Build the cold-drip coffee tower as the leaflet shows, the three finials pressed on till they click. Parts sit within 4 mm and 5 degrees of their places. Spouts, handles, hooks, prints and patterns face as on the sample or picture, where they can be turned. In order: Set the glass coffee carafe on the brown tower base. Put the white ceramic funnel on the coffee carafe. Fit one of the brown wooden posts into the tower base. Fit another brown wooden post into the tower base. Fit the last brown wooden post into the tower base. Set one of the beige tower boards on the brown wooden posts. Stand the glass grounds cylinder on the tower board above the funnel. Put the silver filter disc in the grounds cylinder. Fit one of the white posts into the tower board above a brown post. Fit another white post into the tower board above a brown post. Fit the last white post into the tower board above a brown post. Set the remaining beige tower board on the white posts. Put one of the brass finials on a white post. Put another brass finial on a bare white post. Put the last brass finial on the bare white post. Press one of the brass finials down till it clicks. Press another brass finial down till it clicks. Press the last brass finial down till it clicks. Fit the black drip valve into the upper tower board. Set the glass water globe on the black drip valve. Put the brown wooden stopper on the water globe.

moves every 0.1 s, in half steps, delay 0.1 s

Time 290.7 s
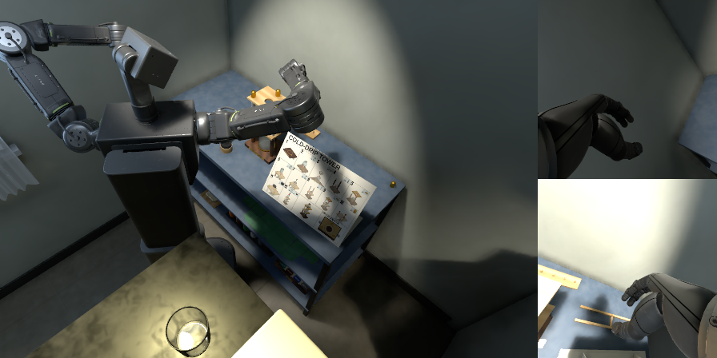C550 R545691506499600504594499535034t512516605i520563605m506562605r492534555l482533550e522631422 L373666558492595531522532408033t512483605i520438606m506438605r491466555l482467550e318618482

B512516418
B511516420
B511515423
B511514428
B510512433
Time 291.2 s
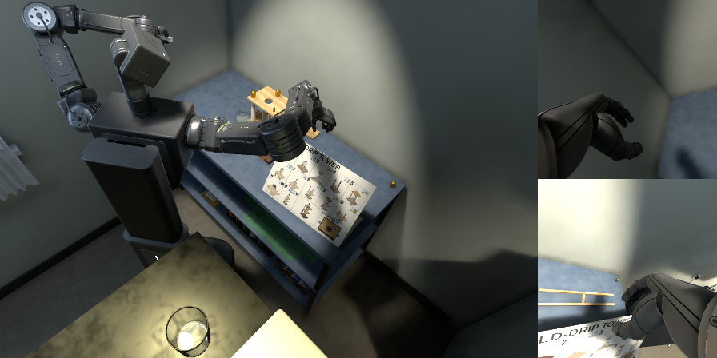C550 R552691474500600504600499510034t512516605i520563605m506562605r492534555l482533550e510631401 L400666568500595532497532405033t512483605i520438606m506438605r491466555l482467550e326618507

B508511441
B507510449
B506509458
B504506468
B503504479
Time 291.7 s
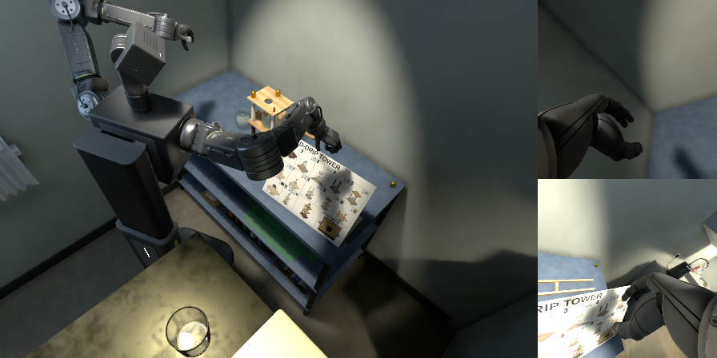C550 R553691450501600504600499490034t512516605i520563605m506562605r492534555l482533550e496631385 L421666572506595532479532408033t512483605i520438606m506438605r491466555l482467550e338618527

B501502490
hold
hold
hold
hold
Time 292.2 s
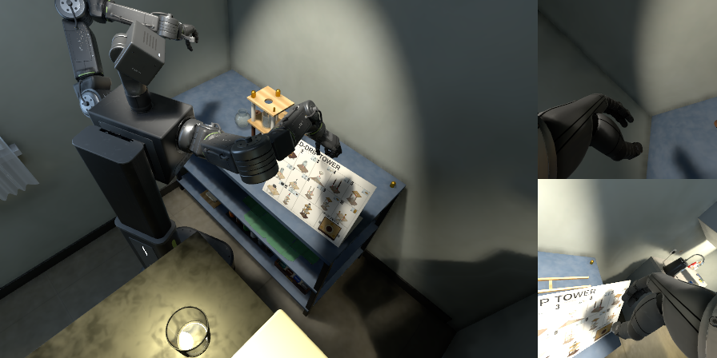C550 R553691447501600504599499488034t512516605i520563605m506562605r492534555l482533550e493631383 L424666572507595532476532408033t512483605i520438606m506438605r491466555l482467550e341618531

hold
R494518501497496504500
R489540502497492508500
R481572503494486513500
R473594503491480519500
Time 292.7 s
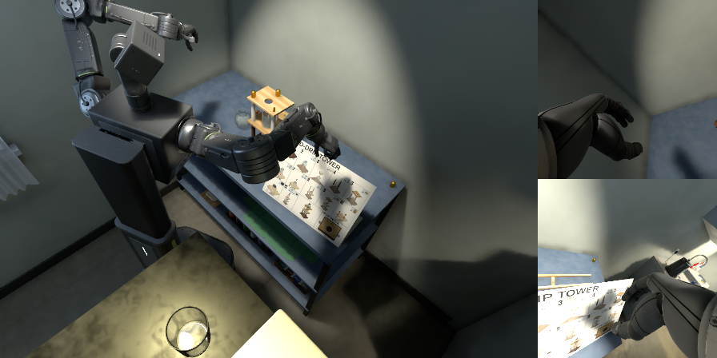C550 R552695447499600503600502490034t512516605i520563605m506562605r492534555l482533550e494631383 L424666572507595532476532408033t512483605i520438606m506438605r491466555l482467550e341618531

R464612499490478523500
R456620498489476525500
R448622495489474526500
R441620491489474528500
R435616486491474529500
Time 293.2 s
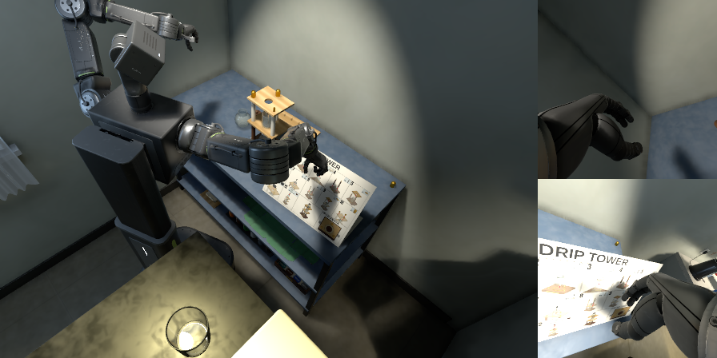C550 R544719447482598494598518506034t512516605i520563605m506562605r492534555l482533550e501636386 L425666572507595532476532408033t512483605i520438606m506438605r491466555l482467550e341618531

R430612481491474529500
R427608477493472529500
R421604473490472531500
R418602469492472531500
R415598466492474531500
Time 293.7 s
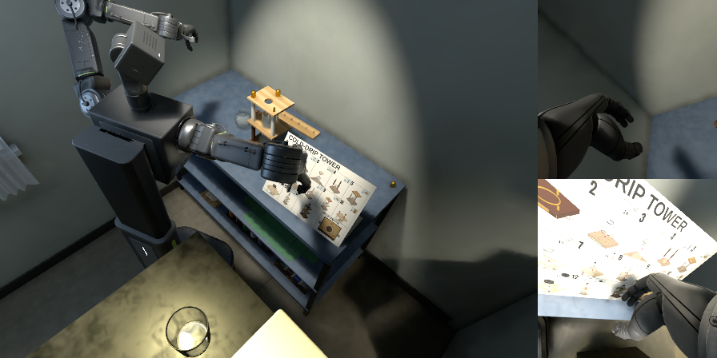C550 R529742443464592482589540523034t512516605i520563605m506562605r492534555l482533550e509641390 L424666572507595532476532408033t512483605i520438606m506438605r491466555l482467550e341618531

R413596462492474531500
R412592460492472531500
R411592455494472531500
R411590453496470532500
R413592454499470530500
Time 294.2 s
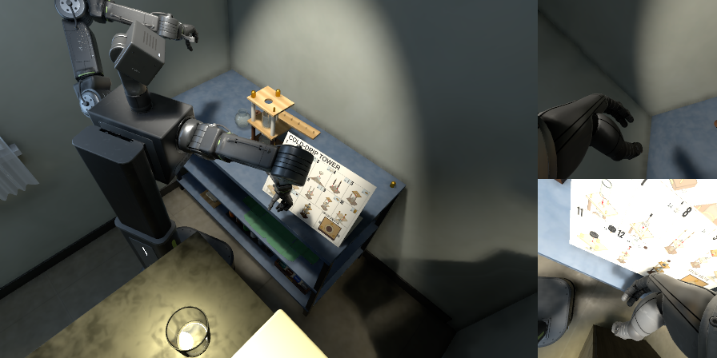C550 R511762434449580469572559536034t512516605i520563605m506562605r492534555l482533550e517650395 L424666572507595532476532408033t512483605i520438606m506438605r491466555l482467550e341618531

R415594454499470530500
R418598457501472529500
R424604460506474525500
R433610467511476520500
R440616473513480517500
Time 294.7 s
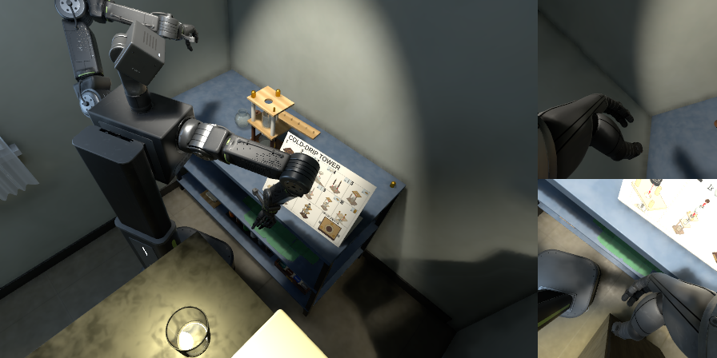C550 R494783425441569458549572550034t512516605i520563605m506562605r492534555l482533550e524666402 L424666572507595531476532408033t512483605i520438606m506438605r491466555l482467550e341618531

R453622481517486509500
R464626485520492504500
R475628489521498498500
R481630491523504496500
R484630487524510490500
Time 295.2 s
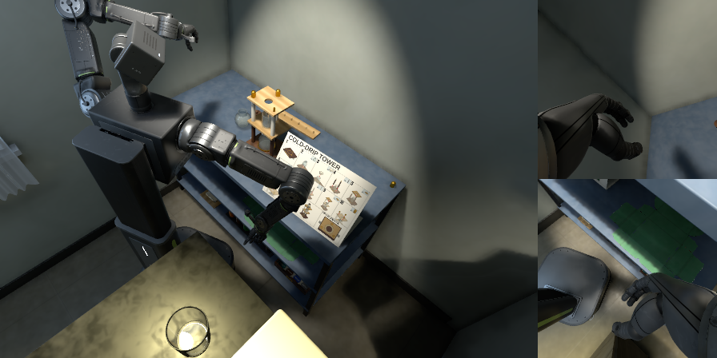C550 R486809422441571462541567562034t512516605i520563605m506562605r492534555l482533550e525690409 L425666572507595531476532408033t512483605i520438606m506438605r491466555l482467550e340618531

R487630483527516485500
R481628480528518479500
R475622479529520473500
R463612489528518469500
R453596500526514468500
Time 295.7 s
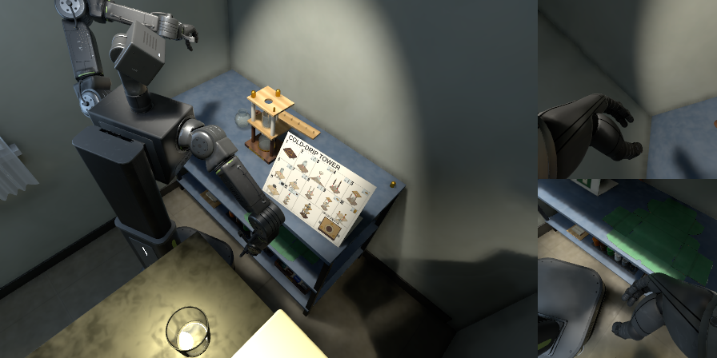C550 R481836421445582484553549570034t512516605i520563605m506562605r492534555l482533550e503716395 L424666572507595532476532408033t512483605i520438606m506438605r491466555l482467550e340618531

R452574509521508471500
R456552516516504477500
R470528517
R486512512506500491500
hold
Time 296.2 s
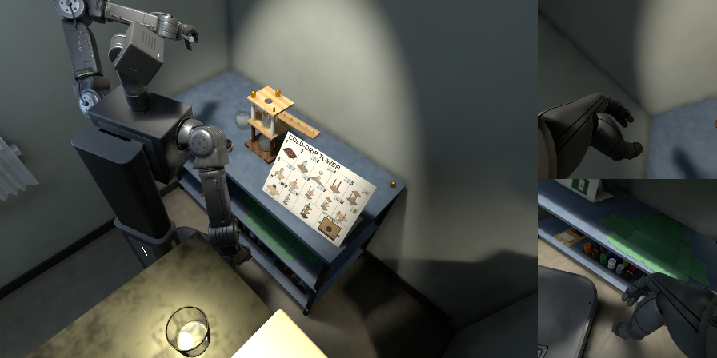C550 R473850423458591497562531572034t512516605i520563605m506562605r492534555l482533550e468732390 L424666572507595531477532408033t512483605i520438606m506438605r491466555l482467550e341618531

hold
R502500502500500498500
hold
B500500497
B499500488
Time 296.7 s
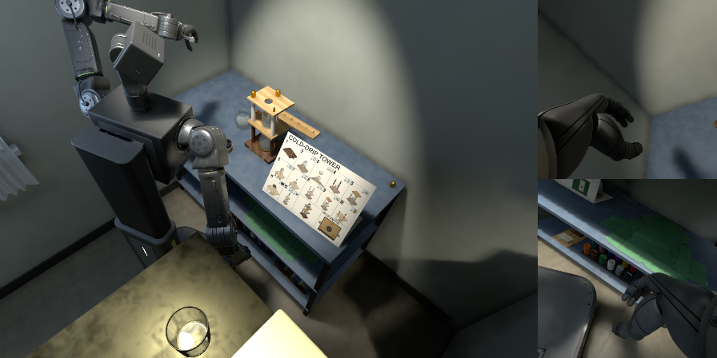C550 R473850424459591498562530572034t512516605i520563605m506562605r492534555l482533550e466733391 L424666572507595532476532408033t512483605i520438606m506438605r491466555l482467550e341618531

B497500476
B495500462
B494500451
B494500441
B493501433
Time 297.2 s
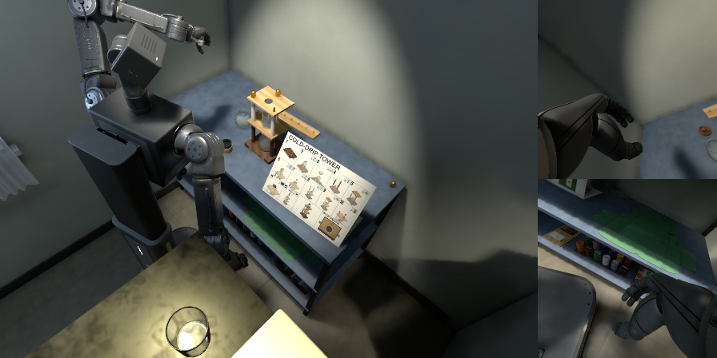C550 R469850411460591504572529562034t512516605i520563605m506562605r492534555l482533550e457733379 L442666565512595530463532413033t512483605i520438606m506438605r491466555l482467550e353618537

B492501426
B491501423
B491500422
B491500423
B492500426
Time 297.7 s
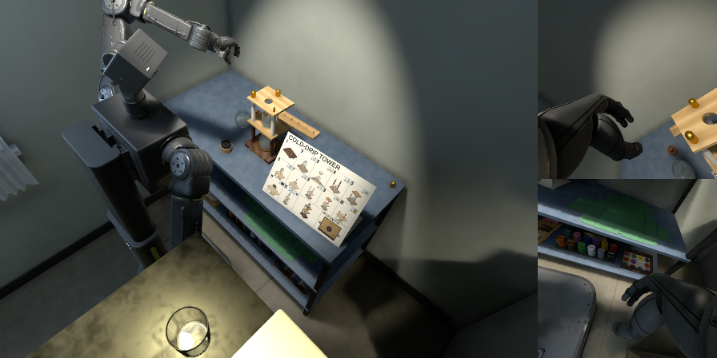C550 R457850391462591514586529542034t512516605i520563605m506562605r492534555l482533550e440733365 L470666547519595526443532425033t512483605i520438606m506438605r491466555l482467550e374618541

B492501432
B493501440
B494500450
B496500461
B497500473
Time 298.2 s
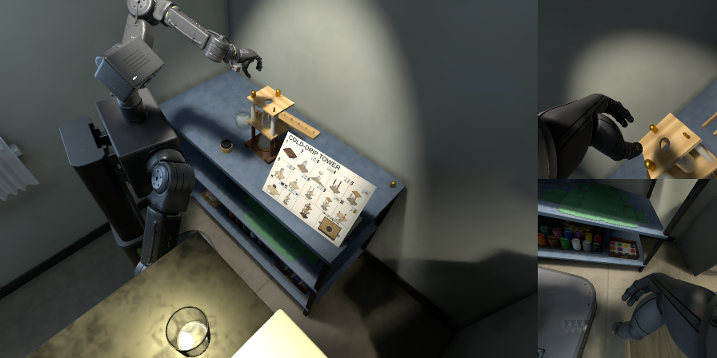C550 R443850377466591522593529522034t512516605i520563605m506562605r492534555l482533550e419733355 L489666526524595521427532439033t512483605i520438606m506438605r491466555l482467550e396618541

B499500487
B501500493
B502499487
B504497473
B506495459
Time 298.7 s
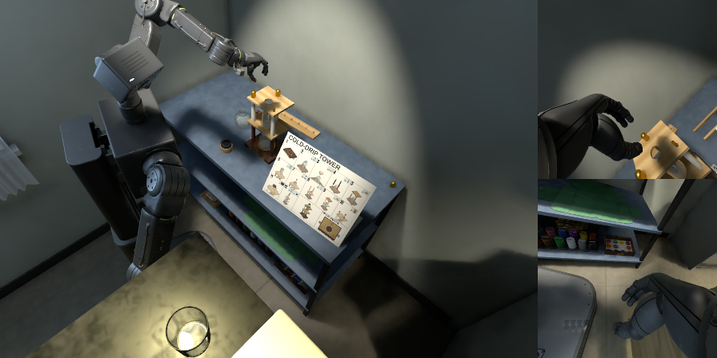C550 R439850373468592524594529515034t512516605i520563605m506562605r492534555l482533550e412733352 L496666519526595519423532445033t512483605i520438606m506438605r491466555l482467550e406618540

B508494448
B510494439
B511493431
B511492425
B511491422
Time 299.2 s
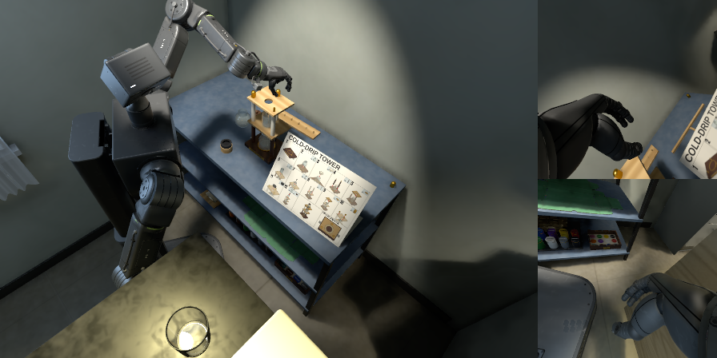C550 R431850364473591530595529496034t512516605i520563605m506562605r492534555l482533550e403733350 L517666495529595514414532461033t512483605i520438606m506438605r491466555l482467550e429618536

B512491422
B512492424
B511492428
B510493434
B509494443
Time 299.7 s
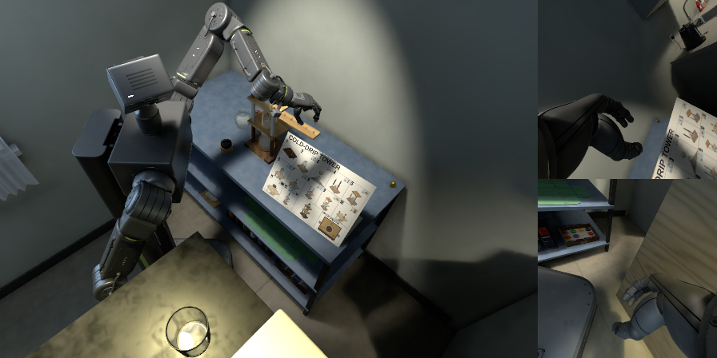C550 R418850355482591537591530470034t512516605i520563605m506562605r492534555l482533550e386733349 L537666457532595506406532486033t512483605i520438606m506438605r491466555l482467550e463618520

B507495453
B505496465
B503498477
B502499489
B505501488
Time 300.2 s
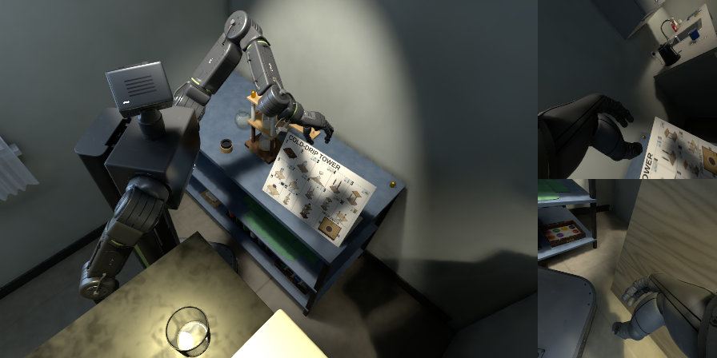C550 R411850352488591539586530458034t512516605i520563605m506562605r492534555l482533550e377733350 L542666436532595501405532499033t512483605i520438606m506438605r491466555l482467550e480618507

B511504475
B518506456
B523507443
B526508436
B526508437
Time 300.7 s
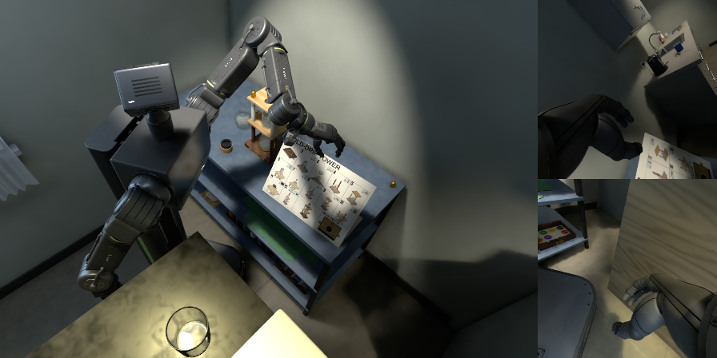C550 R409850353493591540579529447034t512516605i520563605m506562605r492534555l482533550e375733355 L550666420532595497406532512033t512483605i520438606m506438605r491466555l482467550e496618499

B523507444
B517505458
B510503476
hold
B500500499
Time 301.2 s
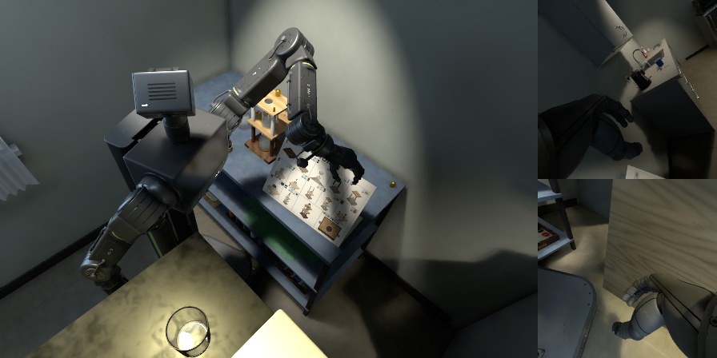C550 R407850355499591541570530435034t512516605i520563605m506562605r492534555l482533550e374733364 L557666398531595492409532527033t512483605i520438606m506438605r491466555l482467550e518618484

B500500499
B502501496
B503501494
B503501492
B504502491
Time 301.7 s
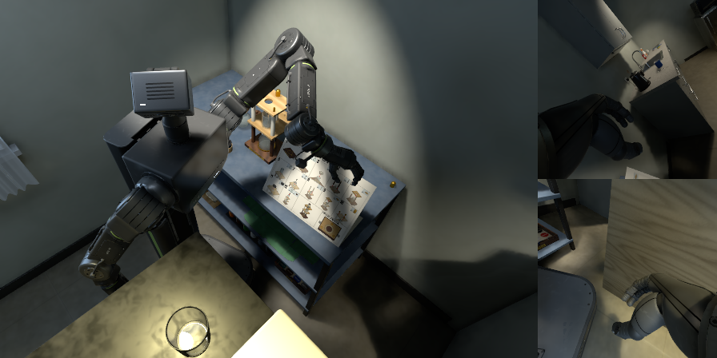C550 R407850355500591541569530434034t512516605i520563605m506562605r492534555l482533550e374733364 L558666397531595491410532528033t512483605i520438606m506438605r491466555l482467550e520618482

B504502489
B505502488
B505502487
B506502486
B506502485
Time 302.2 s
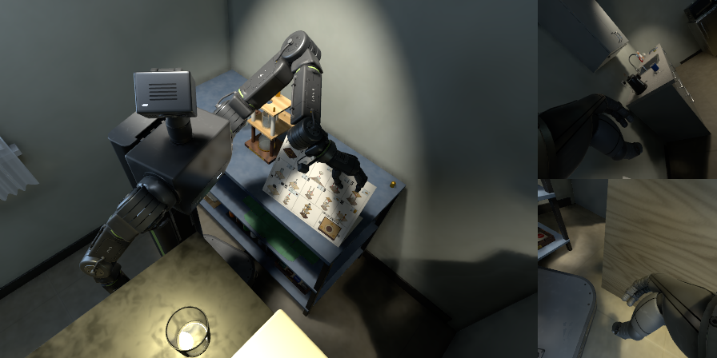C550 R406850356501591540566529431034t512516605i520563605m506562605r492534555l482533550e374733366 L558666391531595490411532532033t512483605i520438606m506438605r491466555l482467550e524618479

B507502484
B507502484
B507502483
B507502483
B507503482
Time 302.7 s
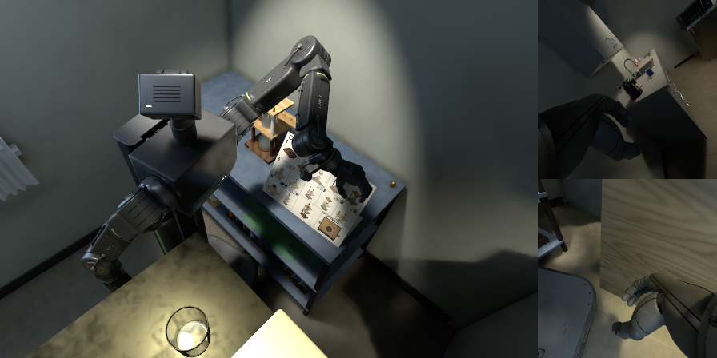C550 R406850357504591540562529427034t512516605i520563605m506562605r492534555l482533550e374733369 L560666382530595488413532537033t512483605i520438606m506438605r491466555l482467550e532618471

B507503482
B507503481
B507502482
B507502482
B508502483
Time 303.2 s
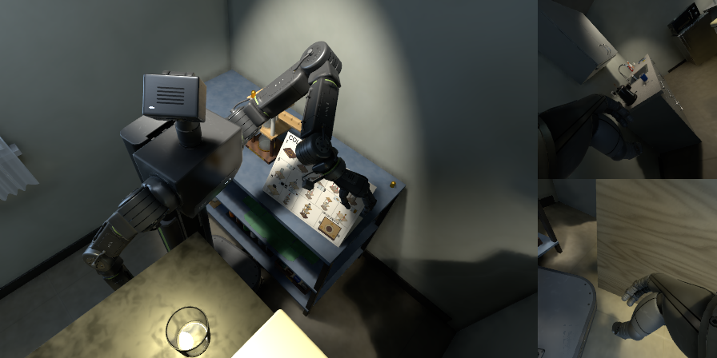C550 R405850358507591540557529423034t512516605i520563605m506562605r492534555l482533550e374733372 L560666373529595486416532543033t512483605i520438606m506438605r491466555l482467550e539618463

B507503483
B507503483
B506502484
B506502485
B505502487
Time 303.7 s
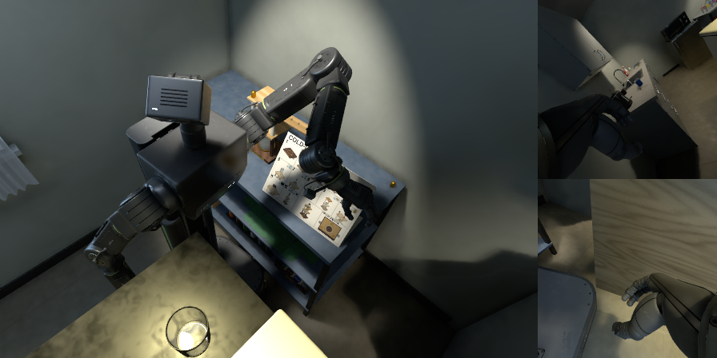C550 R405850359509591539552529420034t512516605i520563605m506562605r492534555l482533550e375733375 L561666364528595484419532548033t512483605i520438606m506438605r491466555l482467550e544618456

B505502487
B505501488
B505501490
B504501492
B503502493
